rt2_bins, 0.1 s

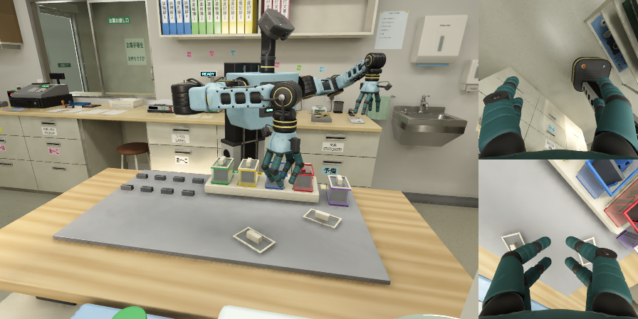R 492 -347 983, 0 1 -100, 10 99 1, 21, tips 18 -18 131, 19 19 131, -19 19 131, -19 -19 131. L 301 420 1065, 0 0 -100, 0 -100 0, 112, tips 19 66 131, 19 -66 131, -19 -66 131, -19 66 131. Base. Camera 961 -855 1281, -74 58 -34, 61 79 0

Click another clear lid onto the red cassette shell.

0 135 108 116 128 128 137 208 128 128 128 128 128 128 128 128 128 128 128 128 128 128 128 128 128 128 0 128 128 128 128 128 128 128 128 128 128 128 128 128 128 128
